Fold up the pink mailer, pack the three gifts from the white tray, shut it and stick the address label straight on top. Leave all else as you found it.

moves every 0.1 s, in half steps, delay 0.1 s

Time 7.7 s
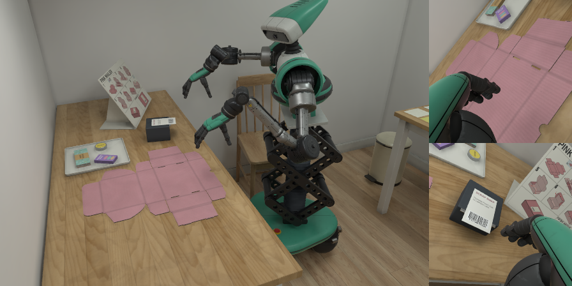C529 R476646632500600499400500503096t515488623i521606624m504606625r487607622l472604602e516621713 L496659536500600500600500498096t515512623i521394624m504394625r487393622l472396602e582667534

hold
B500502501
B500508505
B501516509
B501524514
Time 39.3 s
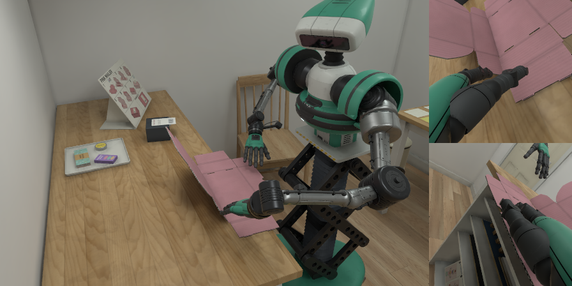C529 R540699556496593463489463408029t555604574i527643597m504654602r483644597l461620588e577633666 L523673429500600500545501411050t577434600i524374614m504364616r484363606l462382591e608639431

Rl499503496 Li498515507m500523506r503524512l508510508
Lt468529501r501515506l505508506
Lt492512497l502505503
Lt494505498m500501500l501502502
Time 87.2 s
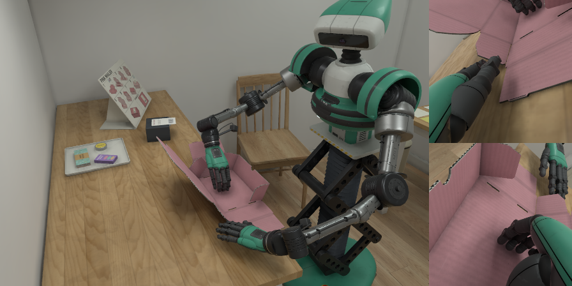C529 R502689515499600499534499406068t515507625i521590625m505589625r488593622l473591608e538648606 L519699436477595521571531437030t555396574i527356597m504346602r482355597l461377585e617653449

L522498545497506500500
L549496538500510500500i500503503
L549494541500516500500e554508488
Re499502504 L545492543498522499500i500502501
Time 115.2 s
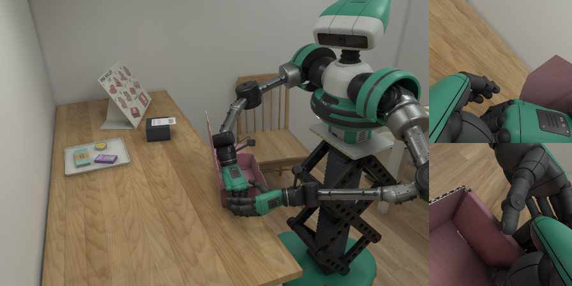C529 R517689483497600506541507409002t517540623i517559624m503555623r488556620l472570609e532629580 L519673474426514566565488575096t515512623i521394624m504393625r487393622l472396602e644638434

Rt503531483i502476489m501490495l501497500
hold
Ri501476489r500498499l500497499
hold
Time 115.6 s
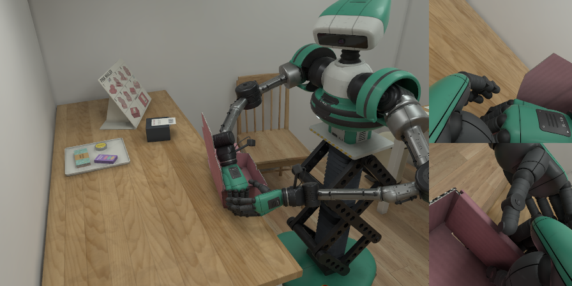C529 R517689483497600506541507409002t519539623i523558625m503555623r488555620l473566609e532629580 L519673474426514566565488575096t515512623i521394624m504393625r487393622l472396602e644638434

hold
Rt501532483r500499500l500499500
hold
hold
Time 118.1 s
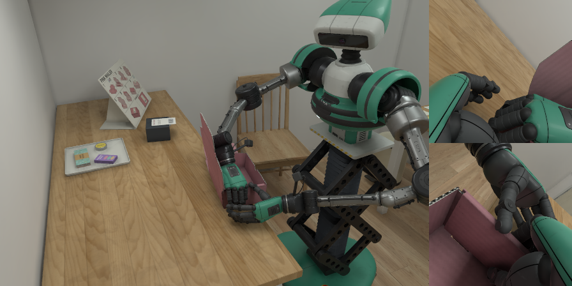C529 R517689484502600495541495409002t517539623i518557625m504555623r488552620l473561609e532632584 L519680474426513567565487575096t529513622i521394624m504393625r487393622l472396602e644643437

R501500498t501510497i501494498m501498499r500499500 Lt478497499
R501500498t501499500i501500500m500500499r500500499l500501500 Lt475495499
Rt500499500i500501500m500501499r500501500l500502500 Lt474493500
Rt500499500i500501500m500501500r500502500l500503500 Lt473491500
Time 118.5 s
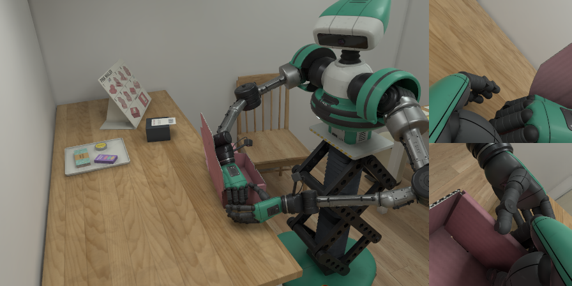C529 R517689484502600496541495409006t517536624i519558625m504556623r488553620l473562609e532632584 L518679474426512567565486575096t526515622i521394624m504393625r487393622l472396602e644643437

Rt500499500i500502500m500502500r500503500l500503500 Lt476491500
Rt500494500i500506500m500506501r500508500l500506500 Lt477492500
Rt499487500i501511500m500513501r500513501l500511501 Lt478492500
Rt499487500i501511500m500513501l500510501 Lt479493500
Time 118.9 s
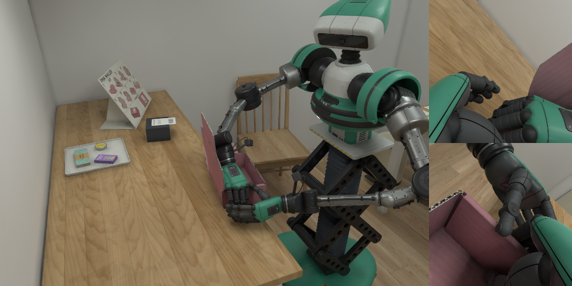C529 R518689484502600496541495409015t517532624i519563625m504560624r488559620l473567609e532632584 L519679474426512567565486574096t526513622i521394624m504393625r487393622l472396602e644642437

Rt499492500i502507500m500509501r500511501l500505500 Lt480493500
Ri501503500 Lt481493500
Lt482494500
R497496497r499502500 L500510500t483494500
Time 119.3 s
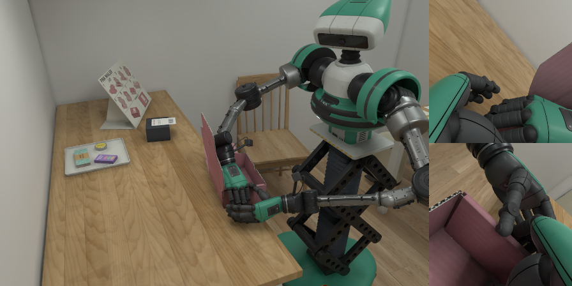C529 R518689484502600496541495409035t516522624i521572625m504572625r488572622l473575609e532632584 L519679474427512567565486574096t526513622i521394624m504393625r487393622l472396602e644642437

R497472497 L500496500t484494500
R498444499t499500500m500501500 L500478500t485494500
R497428500e487462510 L498464499t488495500
R500426500e488460508 L498460499
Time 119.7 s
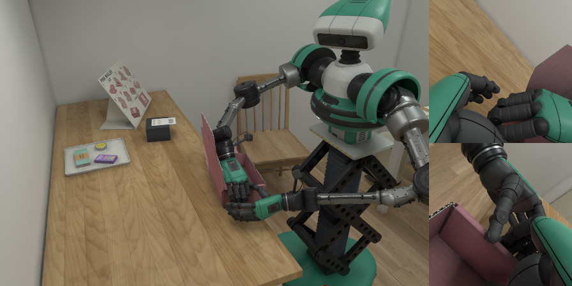C529 R518681483502600495541495409036t515521624i521572625m504572625r487573622l473575609e531630585 L519677474426513566565486575096t518510622i521394624m504393625r487393622l472396602e644641436

R500426500e489462507 L500472500t500500501
R500430500 L502488501t501504501
R500454500500500500500 Lt502504500
Lt499502500
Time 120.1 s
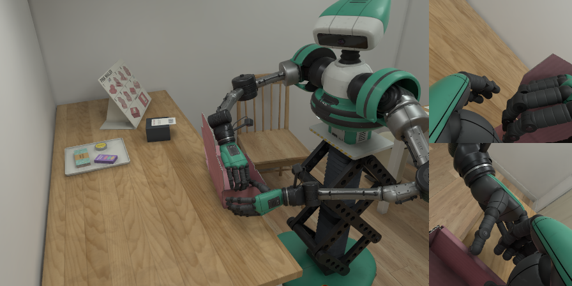C529 R517667483502600495541495409036t515521624i521572625m504573625r487573622l473575609e528622586 L519672474426514566565488575096t515511623i521394624m504393625r487393622l472396602e644638434

Lt500501500
hold
hold
hold
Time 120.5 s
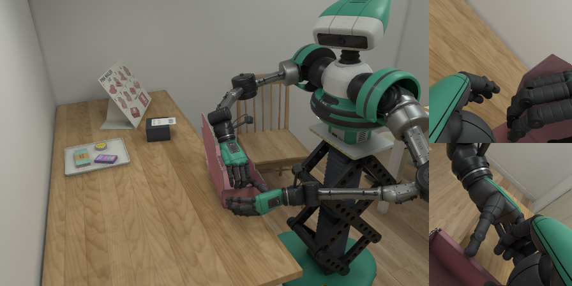C529 R517666483502600495541495409036t515521624i521572625m504573625r487573622l473575609e528621586 L519672474426514566565488575096t515512623i521394624m504393625r487393622l472396602e644638434

hold
R499502502
hold
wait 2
R506492531497516500500t500499500i500501500m500501500r500501500l500501500 L516490490492512494500t500495501i500510501m500506500r500506500l501504502
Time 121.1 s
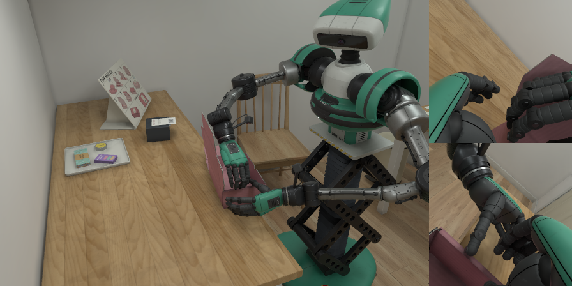C529 R517667483502600495541495409036t515521624i521572625m504573625r487573622l473575609e528622586 L519672474426514566565488575096t515512623i521394624m504393625r487393622l472396602e644638434

R512486560493532499500 L530480480486526486500t500489501i500516501m500512500r500511500l501508504
R515482578491540498500 L535472477480534483500t500486501i500515501m500512500r500510499l501508504
R517482577491540498500 L533474483480534486500t500487500i500513500m500512500r500510499l500505503
R510486571494540498500 L524478487477534494500t500488500i500513500m500512500r500511500l500507503
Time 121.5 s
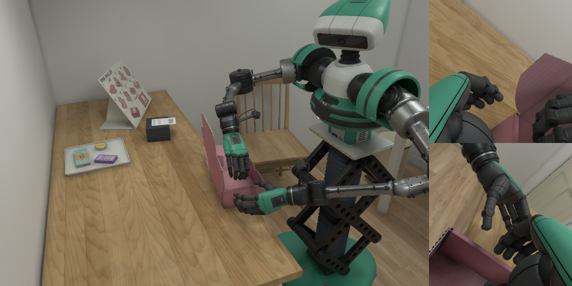C529 R519664495501600490522490403038t515521624i521573625m504573625r487574622l473575609e526621602 L524669471440526576576488564076t515500624i521411625m504406625r487405622l473403606e647629431

R503490565497540497500e507480585 L516480490476534501500t500487500i500512500m500512500r500513500l500511503
R494496557501540496500e510480566 L508482496476534506500t500487500i500510500m500512500r500512500l500508502
R486498554504540495500 L504482501477532509500t500489500i500505500m500512500r500512500l500509501
R480500551505540497500 L500482506475532511500t501499500m500501500r500509500l500512500
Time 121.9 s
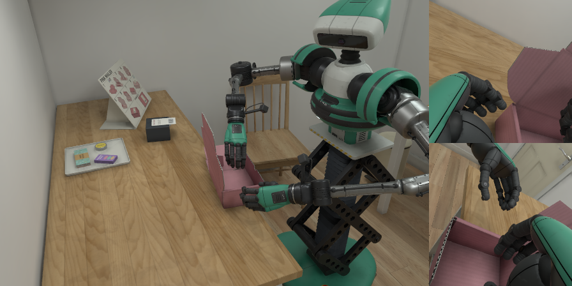C529 R519662507500599488494488401038t515520624i521573625m504574625r487574622l473575609e527618620 L528665470459539582589498546045t515484624i521426625m504421625r487420621l473414609e651628432

R478502552507540498500 L499482507474532512500t501486497i500509498m500503499
R476502550510538498500 L496482507476530513500t500498500i500501500m500503500l500500499
R476502550510538498500 L496482507477530515500t500498500i500501500m500501500l500501500
R477502549507540498500 L495484509477530515500t501487497i500506499m500505499
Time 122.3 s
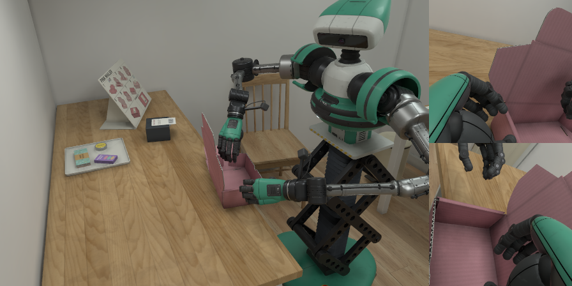C529 R514662518499600493467493406038t515520624i521573625m504574625r487574622l473575609e530616629 L528662472473551582596512525033t515476624i521430625m504426625r487427621l473423609e648632432

R477502549507540498500 L495484509476530513500t500502500i500498500m500502500
R477502549507540498500 L497484510476532513500t500505501i500496501
R479502550507540498500 L497486510476532513500
R478504552506540500500e511490525 L497490510477532515500
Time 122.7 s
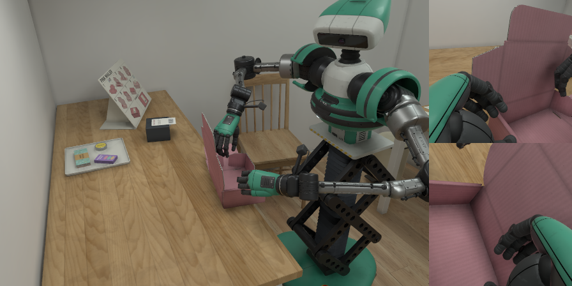C529 R510663528500600497441497419038t515520624i521573625m504574625r487574622l473575609e532615634 L528660473485562577597523500034t515477624i521428625m504428625r487427621l473425609e643635433

R480504551506540500500 L497492510477530515500
R480504551503540500500 L495494509477530515500
R480504551503540500500 L495494509476530513500
R480506551502540501500 L495498509476530513500
